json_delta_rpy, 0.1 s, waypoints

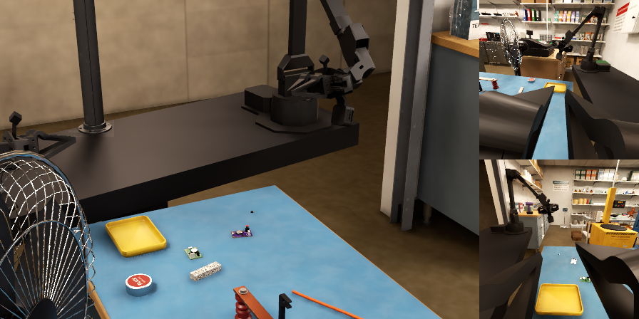R 317 -277 228, 16 99 -5, 95 -14 28, 40. L 334 239 228, -2 -99 -11, -98 4 -21, 14. Camera 1478 -709 698, -75 53 -39, 58 82 0

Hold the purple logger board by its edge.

{"right": {"position": {"x": 17.7, "y": 35.7, "z": -14.9}, "rotation": {"roll": -3.4, "pitch": 2.7, "yaw": -2.0}}, "left": {"position": {"x": 16.4, "y": -22.3, "z": -14.7}, "rotation": {"roll": 2.8, "pitch": -11.5, "yaw": -6.5}}}
